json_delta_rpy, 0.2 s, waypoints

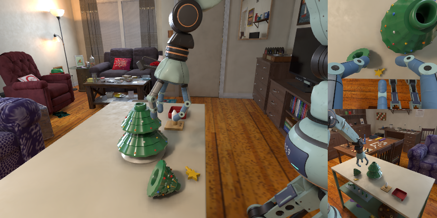R 470 124 978, 22 9 -97, -56 -81 -20, 56, tips 0 -36 147, 31 18 146, -31 18 147. Base. Camera 385 638 1176, 15 -93 -34, -99 -15 -3

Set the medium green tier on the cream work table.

{"arm": {"position": {"x": 17.5, "y": -23.5, "z": 14.3}, "rotation": {"roll": 0.9, "pitch": -8.7, "yaw": -1.1}, "thumb": {"thumb_x": 0.0, "thumb_y": 0.0, "thumb_z": 0.1}, "index": {"index_x": 0.1, "index_y": 0.2, "index_z": 0.0}, "middle": {"middle_x": 0.0, "middle_y": -0.2, "middle_z": -0.6}}, "base": {"forward": 0.0, "left": 0.1, "turn_left": 0.0}}
